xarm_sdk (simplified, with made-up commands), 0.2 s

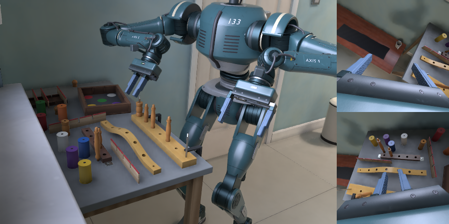R 447 -137 178, 67 -2 -74, -3 -100 0, 29. L 462 296 203, 63 -1 -77, -1 -100 0, 110. Base. Camera 1214 630 586, -72 -56 -41, -63 77 5
right.set_servo_cartesian([447.5, -137.0, 178.3, -179.8, -42.0, -1.9])
right.set_gripper_position(227)
left.set_servo_cartesian([461.7, 296.3, 203.0, -179.8, -39.2, -0.9])
left.set_gripper_position(850)
base.move(0.0, 0.0, 0.0)

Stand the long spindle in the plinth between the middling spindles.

right.set_servo_cartesian([458.4, -134.2, 180.3, -179.8, -42.0, -0.9])
left.set_servo_cartesian([461.8, 296.6, 202.6, -179.8, -39.2, -0.9])
base.move(0.2, 0.0, 0.0)
